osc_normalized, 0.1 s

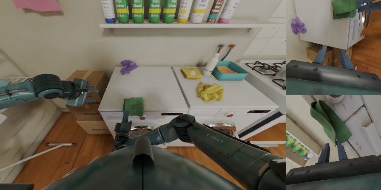R 436 102 868, 100 1 -7, -6 45 -89, 22. L 458 252 1006, 59 -16 -79, -76 21 -61, 39. Base. Head 0 45. Camera 111 0 1358, 71 0 -71, 0 -100 0

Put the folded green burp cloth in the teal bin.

[-0.003, -0.003, -0.004, 0.113, 0.003, -0.018, 0.54, 0.000, 0.000, 0.000, 0.000, 0.000, 0.000, 0.28, 0.000, 0.000, 0.000, 0.000, 0.000]
